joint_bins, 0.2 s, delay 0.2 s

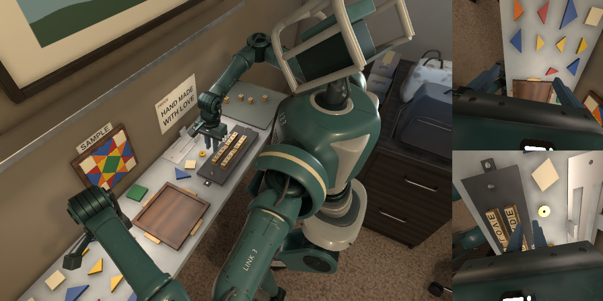R joints 97 15 -104 103 -86 76 -4, 387 2 63, 0 0 -100, 100 2 0, 20. L joints 97 95 -85 109 -87 101 -84, 335 484 164, 1 0 -100, 99 -16 1, 110. Torso joints 334. Base. Camera -19 585 802, 35 -59 -73, -87 -50 -1

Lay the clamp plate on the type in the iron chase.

125 131 128 104 130 130 100 46 128 128 128 128 128 128 128 255 128 128 128 128
